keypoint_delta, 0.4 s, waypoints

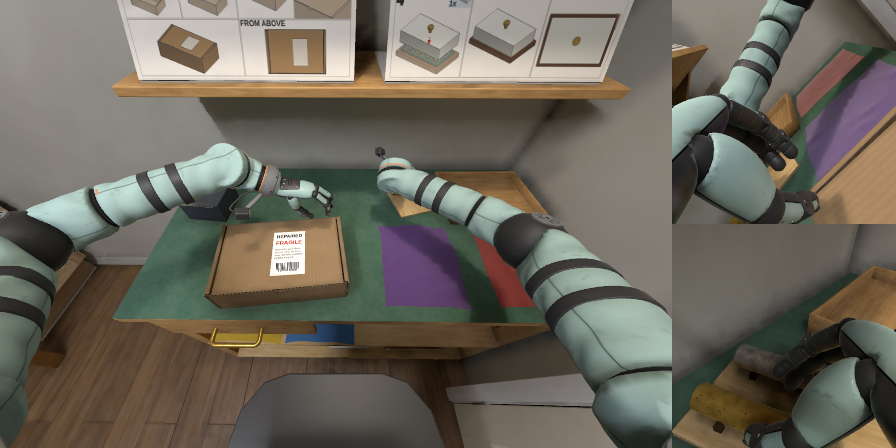R 200 483 569, -18 77 62, 96 0 28, 40, tips 13 13 104, 18 65 105, 3 65 105. L -41 393 341, 39 92 2, -92 39 -3, 29, tips 12 -19 104, 18 -60 105, 3 -60 105. Base. Head 0 43. Camera 537, 0 79 62, 100 0 0

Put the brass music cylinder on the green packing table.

R498523509497500499506500501t500500500i500500500m500501500 L500500500496502500504498500t500499500i500501500m500500500 B500500500 E499500
